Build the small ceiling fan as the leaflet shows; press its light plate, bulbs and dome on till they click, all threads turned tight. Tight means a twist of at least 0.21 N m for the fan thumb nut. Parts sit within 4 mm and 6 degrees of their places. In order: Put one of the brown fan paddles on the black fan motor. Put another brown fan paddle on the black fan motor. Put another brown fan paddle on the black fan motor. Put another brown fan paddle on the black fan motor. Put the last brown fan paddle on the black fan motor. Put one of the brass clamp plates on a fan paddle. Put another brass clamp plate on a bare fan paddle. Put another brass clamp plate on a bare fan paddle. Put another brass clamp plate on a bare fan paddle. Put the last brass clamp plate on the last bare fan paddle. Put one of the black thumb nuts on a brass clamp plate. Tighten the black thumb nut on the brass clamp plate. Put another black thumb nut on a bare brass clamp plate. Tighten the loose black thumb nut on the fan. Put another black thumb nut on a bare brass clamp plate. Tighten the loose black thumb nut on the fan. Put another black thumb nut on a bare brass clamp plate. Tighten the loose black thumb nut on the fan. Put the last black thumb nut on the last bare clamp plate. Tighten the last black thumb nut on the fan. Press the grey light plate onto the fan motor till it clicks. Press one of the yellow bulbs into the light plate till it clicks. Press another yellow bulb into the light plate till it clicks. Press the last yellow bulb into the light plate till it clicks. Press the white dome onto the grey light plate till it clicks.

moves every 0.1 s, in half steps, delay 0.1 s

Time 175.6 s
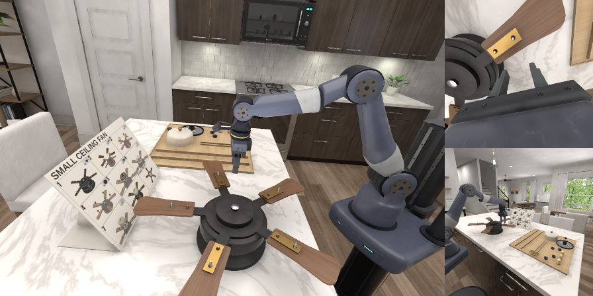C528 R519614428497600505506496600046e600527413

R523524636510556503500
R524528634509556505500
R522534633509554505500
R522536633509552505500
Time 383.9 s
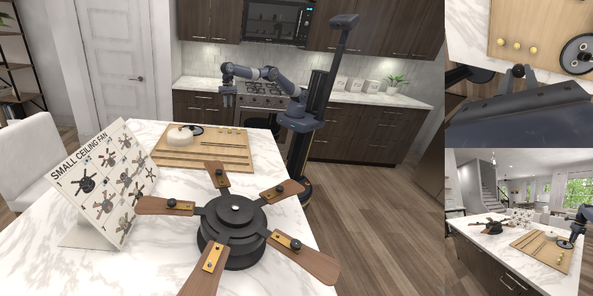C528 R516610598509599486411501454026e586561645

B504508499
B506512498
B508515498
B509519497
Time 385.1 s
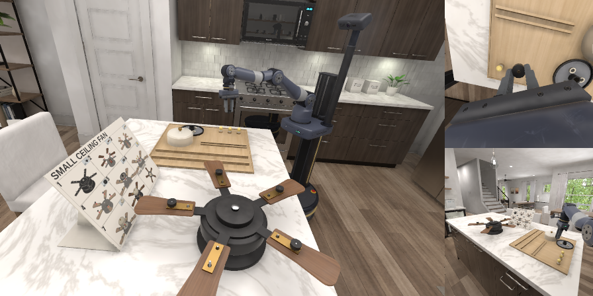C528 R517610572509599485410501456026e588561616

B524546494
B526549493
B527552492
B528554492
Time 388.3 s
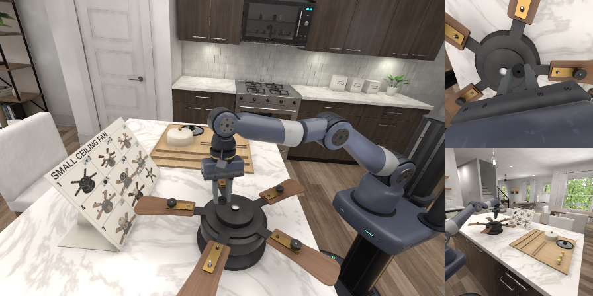C528 R506610373505599484403501476026e585561402

B521541494
B519538495
B518535495
B517532495
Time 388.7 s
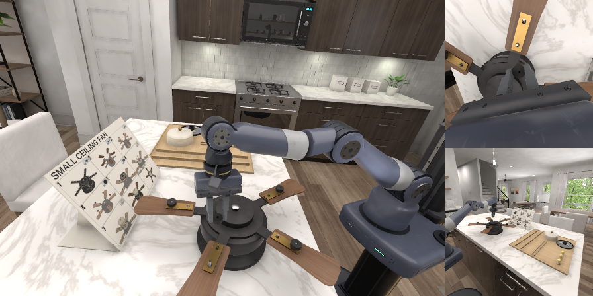C528 R503610356505599484403501477026e583561384

B515529496
B513526497
B511521497
B509518497
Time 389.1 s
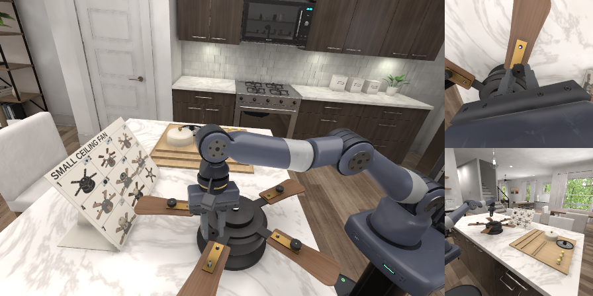C528 R501610344505599484402501478026e581561370

B508515498
B506511498
B504507499
B502504499
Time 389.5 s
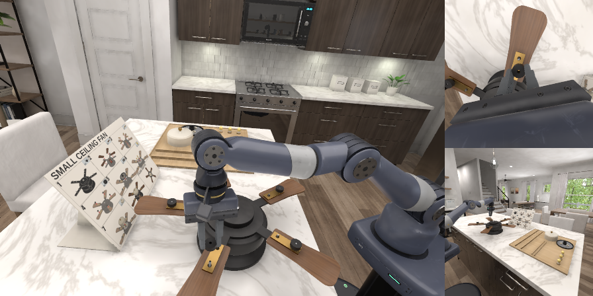C528 R500610337505599484402501479026e580561364

hold
hold
hold
R503492495500502500500
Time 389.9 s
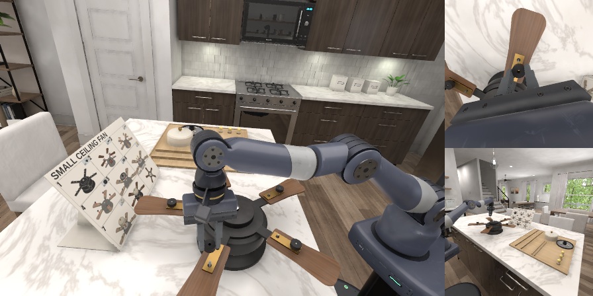C528 R499610337505599484402501479026e580561363

R505486487500506500500
R506484485500506500500
R504488489499504502500
R503494495
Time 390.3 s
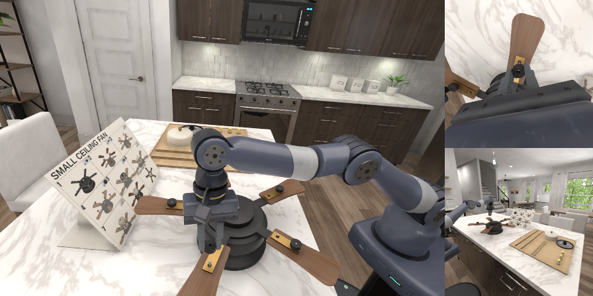C528 R500608335504599484402501483026e580561362

R503496499500502500500
hold
hold
hold
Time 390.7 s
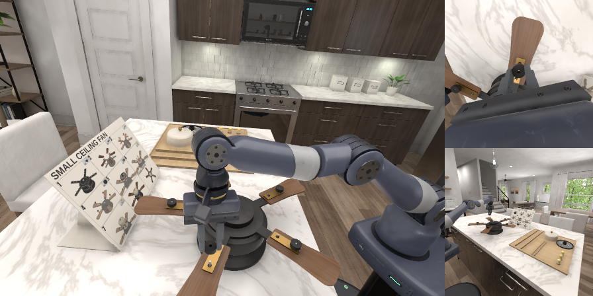C528 R500608334504599483401501484026e580561361

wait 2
R504514502
R504528500
R504534500
R504532502
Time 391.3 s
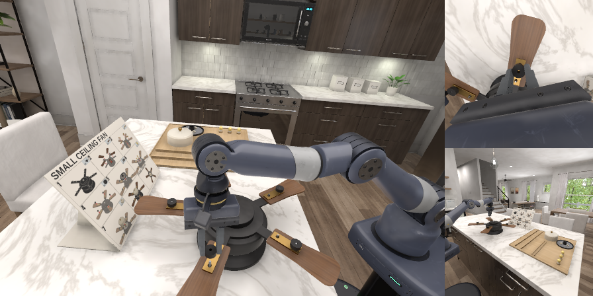C528 R500612334504599483401501484026e581559361

R502524501
R502516501
R502510501
R502506501
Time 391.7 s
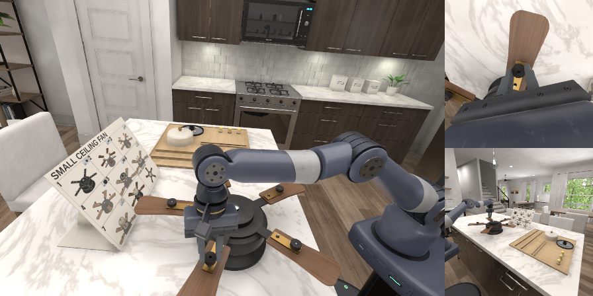C528 R500617334504599483401501484026e581559361

R504504502
hold
R502502501
hold
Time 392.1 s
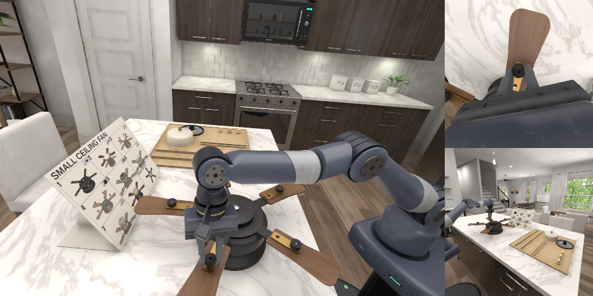C528 R500618334504599484401501484026e581558361

hold
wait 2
R502504501
R502508501
R502510501
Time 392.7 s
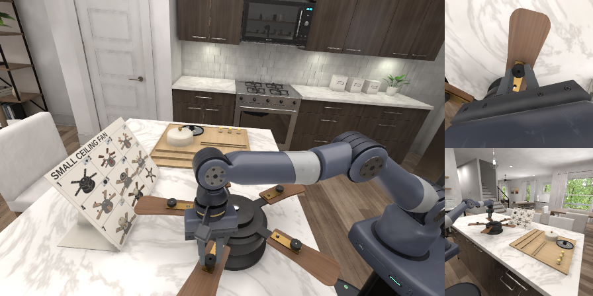C528 R500619334504599484401501484026e581559361

R502506501499504502500
R503504499500528500500
R503504499500558500500
R503504499500586500500
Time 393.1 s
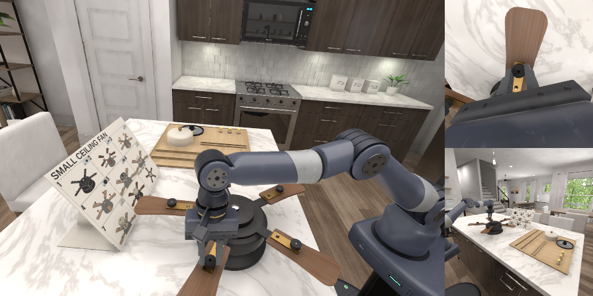C528 R500620334501599483400501498026e582557362

R503504499500604500500
R503504499501610498500
R503504499501610498500
R503504499501610498500
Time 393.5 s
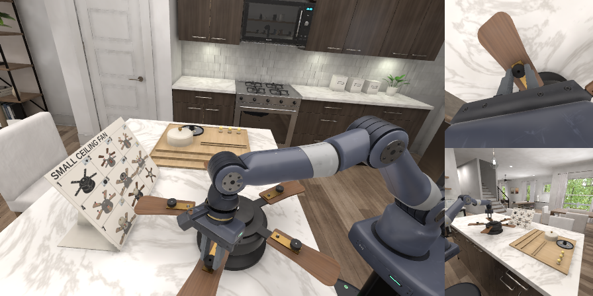C528 R500620334489599487426500567026e588549361

R503504499501612498500
R503504499500612500500
R503504499500610500500
R503504499501610498500
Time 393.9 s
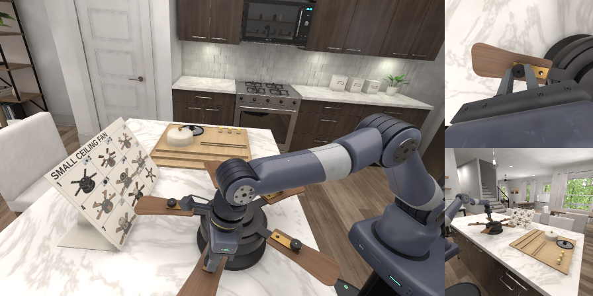C528 R500620334483598499499501600026e590546358

R503504499501612498500
R503504499500612500500
R500502500500612500500
R500502500500612500500
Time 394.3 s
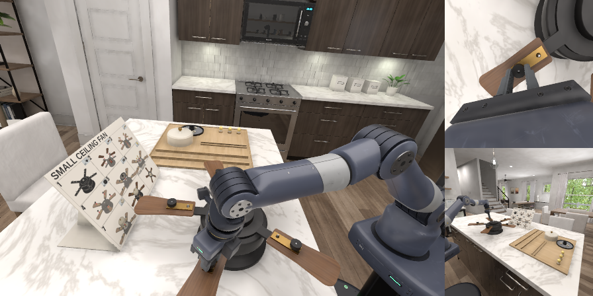C528 R500620334488599512573501569026e588551354

R500500500500608500500
R500500500500594500500
R500500500500576500500
R500500500500544500500
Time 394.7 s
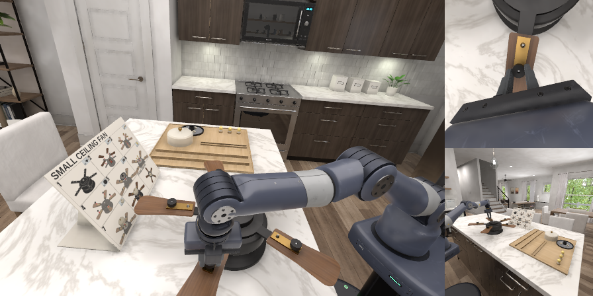C528 R500620334499599517600500501026e582563352

hold
hold
R501500498497470501511
R503500499497438501500
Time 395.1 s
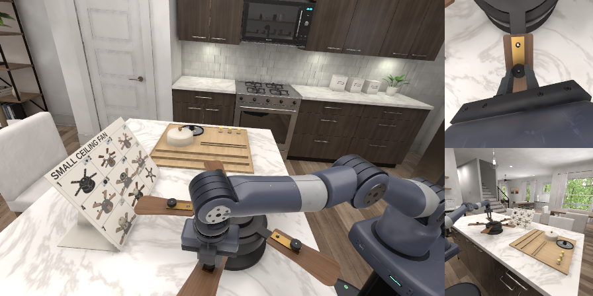C528 R500620334501599517600500491027e579568351

R504498502496412500500
R504498502494398499500
R504498502495392497500
R504498502496390498500
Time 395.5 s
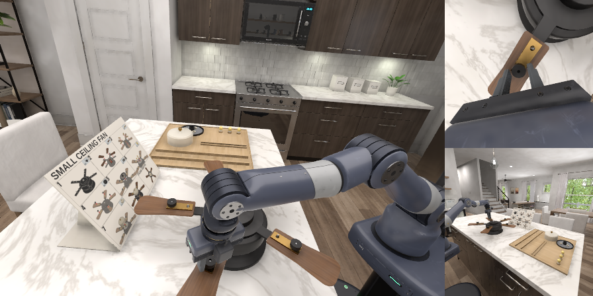C528 R500620333492599511583500556037e585556353

R501498503497388496500
R501498503497388496500
R502500501498390495500
R504498502498388495500
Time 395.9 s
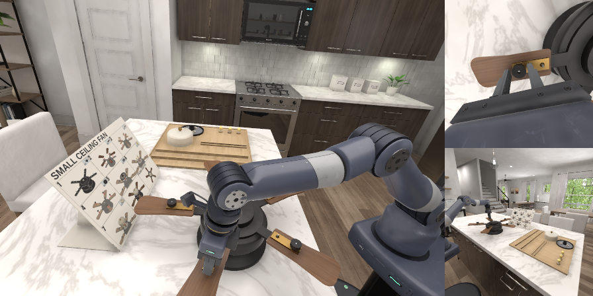C528 R500620333490599501514500599037e587551357

R502500501500390496500
R501498503502390496500
R502498501502388496500
R502500501504388497500
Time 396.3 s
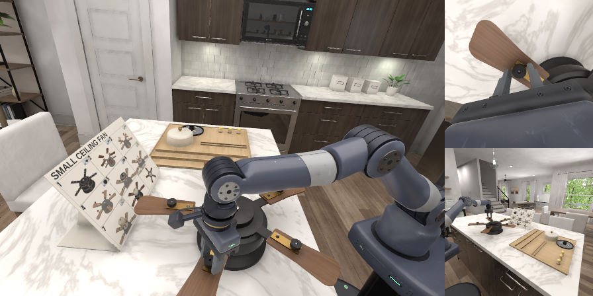C528 R500620334495600496436500577037e586553358

R502500501504390497500
R502500501504390500500
R502498501504388500500
R504498502504392500500
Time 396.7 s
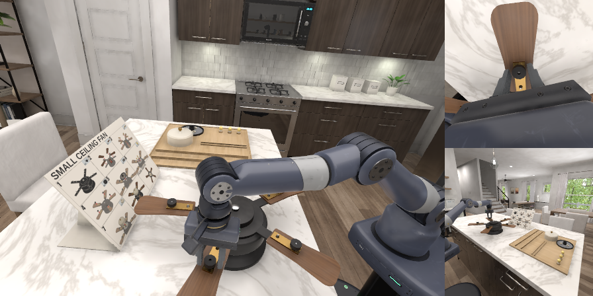C528 R500620334499600497400500504037e583557358

R502500501504406502500
R502498501504430502481
R502498501502488501500
R502498501500548500500
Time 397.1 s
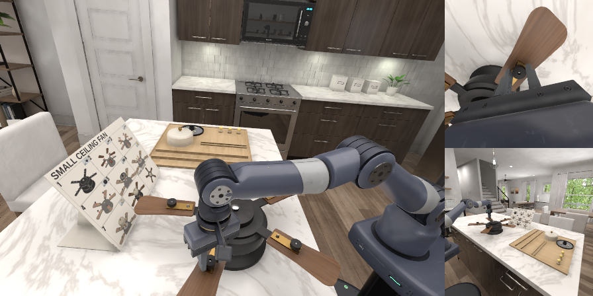C528 R500620333500600500415500448028e582559357

R501500503500588500500
R501500503500606500500
R504500502500614500500
R504500502500616500500
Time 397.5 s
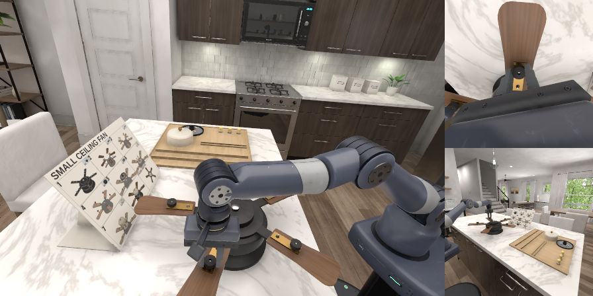C528 R500620333500600500401500511027e582559357

R504500502500614500500
R504500502501614498500
R504500502501614498500
R504500500500616500500
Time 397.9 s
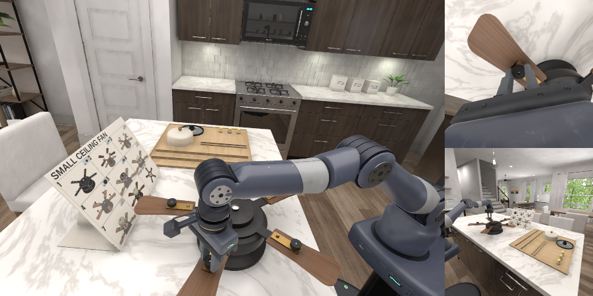C528 R500621334500600500443500582026e582559357

R504500500500614500500
R504500500501614498500
R504500500501614498500
R504500500501614498500
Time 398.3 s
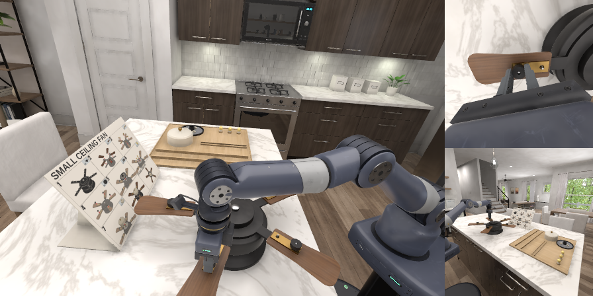C528 R500621334499600500525500597026e582559357

R504500500501614498500
R504500500501614498500
R504500500501614498500
R503500499501614498500
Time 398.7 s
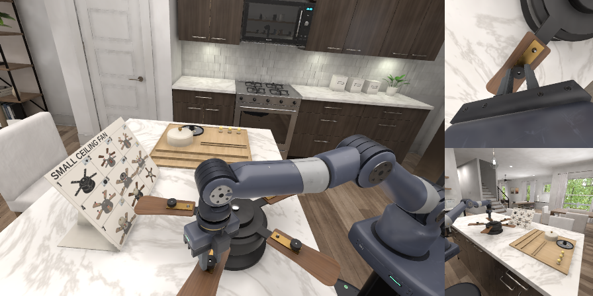C528 R500621334499600500589501545026e582559357

R503500499501616498500
R503500499500616500500
R503500499500614500500
R503500499500610500500
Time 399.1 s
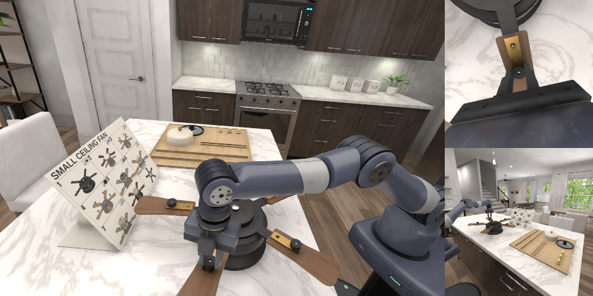C528 R500621334500600500592501461026e582559357

R503500499500598500500
R503500499500578500500
R503500499500546500500
hold
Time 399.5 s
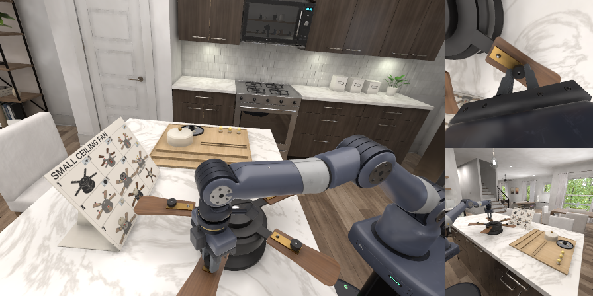C528 R500621334500600500550500413026e582559357

hold
hold
R503500499500468500511
R503500499498434499500
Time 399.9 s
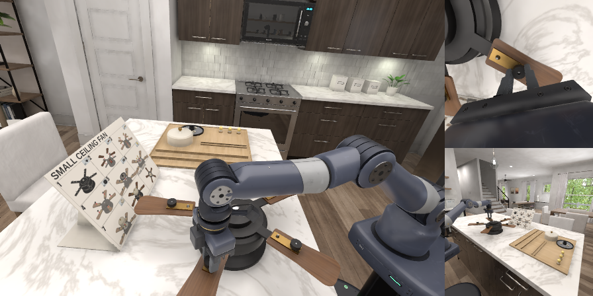C528 R500621334500600500549500413026e582559357

R502498501498408499500
R501496503499394502500
R502498501499388502500
R502498501500386500500
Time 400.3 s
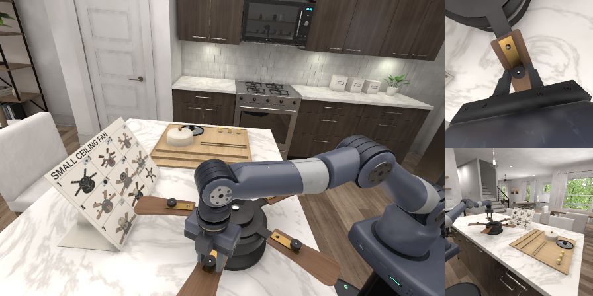C528 R500621333500600500594500466037e582559357

R501498503500386500500
R502498501500386500500
R502498501499386502500
R502498501498386499500
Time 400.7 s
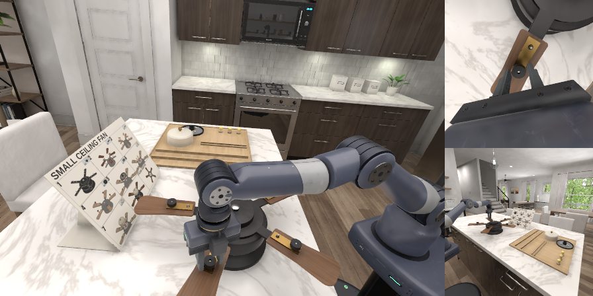C528 R500621333500600500587500548037e582559356

R503498504498386499500
R501500503500386500500
R502498501499386502500
R503498499499386502500
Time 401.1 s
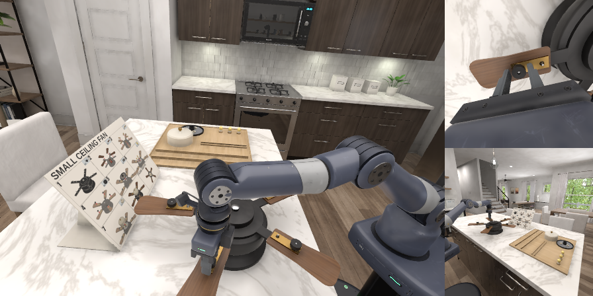C528 R500621334500600500520500598037e582559357

R504498502500386500500
R504498502500384500500
R502500501500386500500
R502498501500386500500
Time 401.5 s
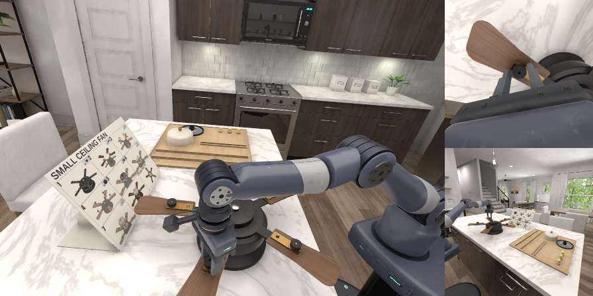C528 R500621333500600500440500580037e582559357

R502498501500386500500
R501498503498386499500
R501498503498384499500
R502500501499388502500
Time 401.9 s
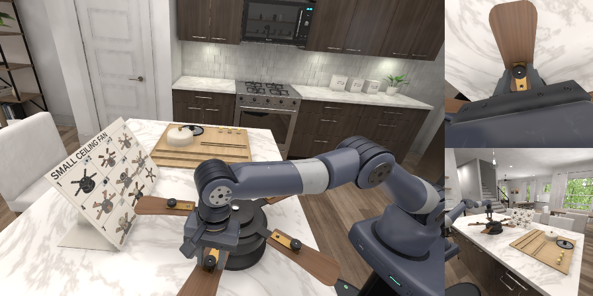C528 R500621334500600500400500507037e582559357

R502498501499402502500
R504498502500428500481
R502498501500486500500
R502498501500546500500
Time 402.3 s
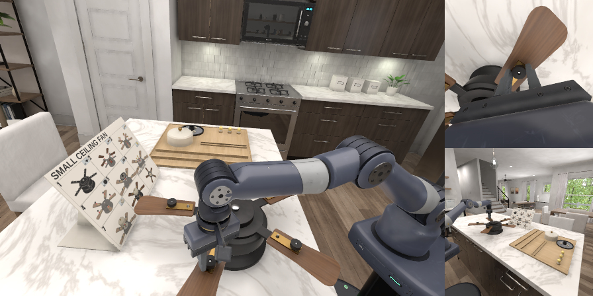C528 R500621334500600500415500448027e582559357

R502498501500586500500
R502498501500606500500
R504498502500614500500
R504498502500616500490
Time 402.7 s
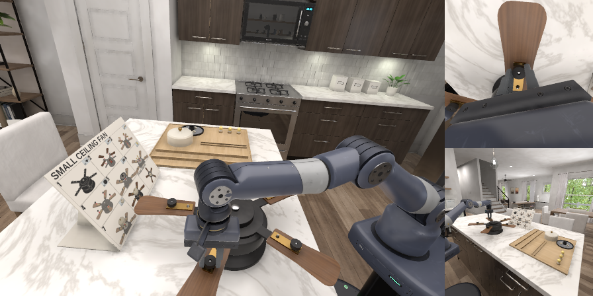C528 R500621333500600500401500511026e582559357

R504498502501616498500
R504498502501614498500
R504498502501614498500
R504498500501614498500
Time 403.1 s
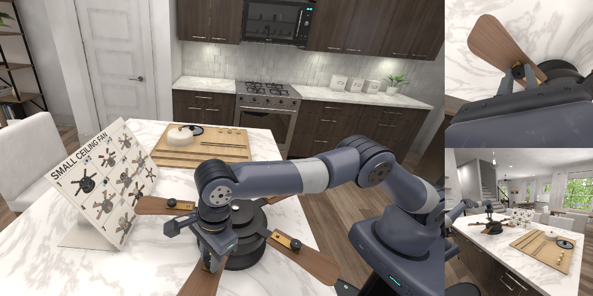C528 R500621334499600499443500582026e582559357

R504498500501614498500
R504498500501612498500
R504498500501614498500
R504498500501616498500
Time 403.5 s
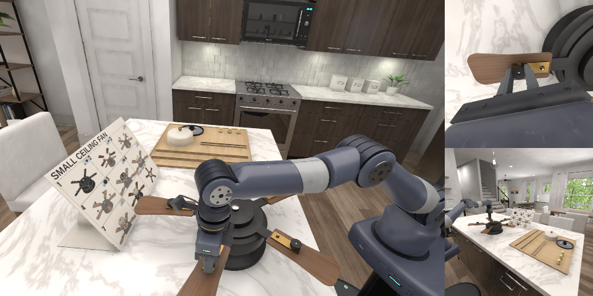C528 R500621334499600500525501597026e582558357

R504498500501614498500
R504498500501614498500
R505498498501612498500
R504498497501612498500
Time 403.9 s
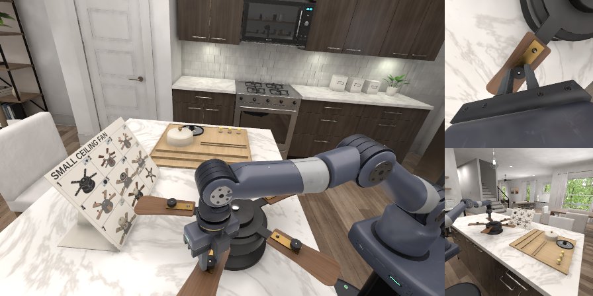C528 R500621334499600500590501544026e582558357

R504498497501614498500
R504498497499616497500
R503498499498616499500
R503498499500610500500
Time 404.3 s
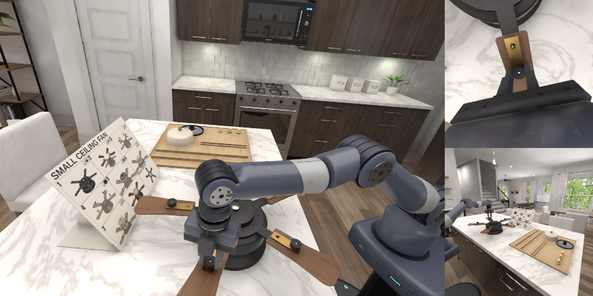C528 R500621334499600500592501462026e582559357

R503498499500598500500
R503498499500578500500
R503498499500546500500
hold
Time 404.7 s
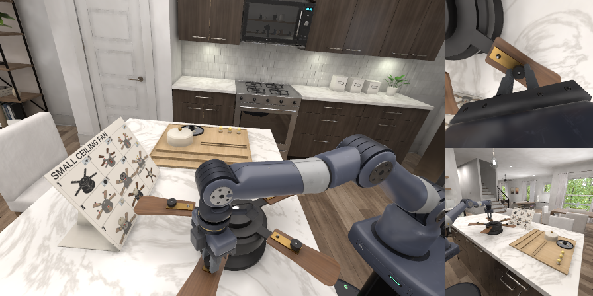C528 R500621334500600500549500413026e583558357

hold
hold
R501498498498468499511
R501498498498434499500
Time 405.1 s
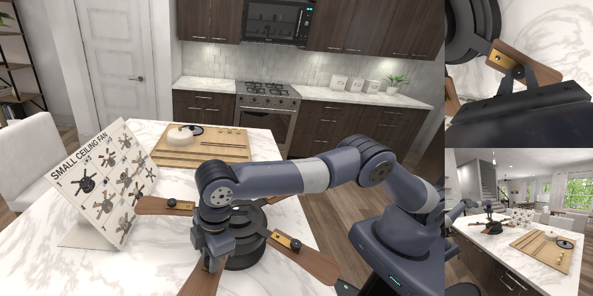C528 R500621334500600500549500413026e583558357

R502498501500410500500
R503498504500394500500
R504498502500388500500
R502500501500388500500
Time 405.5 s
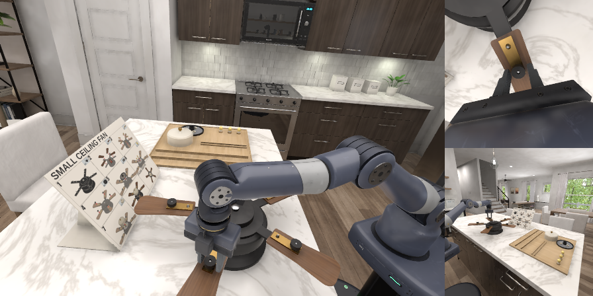C528 R500621333500600500594500466037e582559357

R502500501499386502500
R501498503497386501500
R503496504498384499500
R502498501500386500500
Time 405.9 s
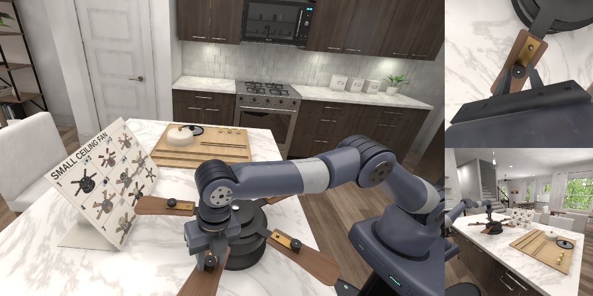C528 R500621334500600499587501549037e582559357

R502500501500386500500
R502498501500388500500
R504498502500386500500
R504498502499384502500
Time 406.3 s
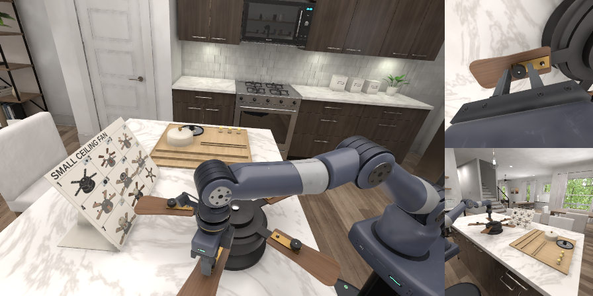C528 R500621334500600500521500598037e582559357

R502498501497386501500
R502498501500386500500
R502500501500386500500
R502498501500386500500
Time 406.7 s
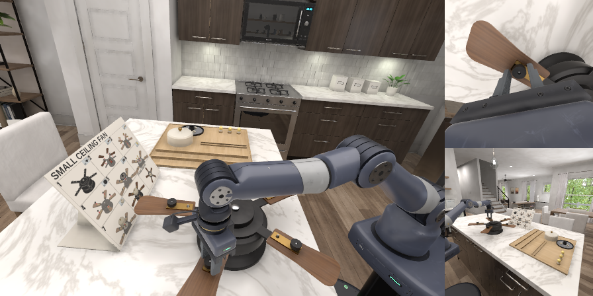C528 R500621333500600500440500580037e582559357

R501498503500386500500
R502498501500384500500
R502500501500386500500
R502498501497390501500
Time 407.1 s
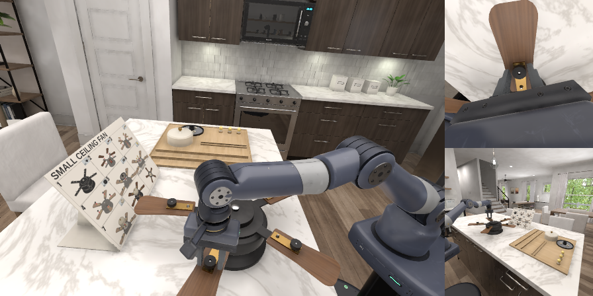C528 R500621333500600500400500506037e582559356

R502498501497404501500
R503498504500428500481
R504498502502484501500
R502498501500546500500
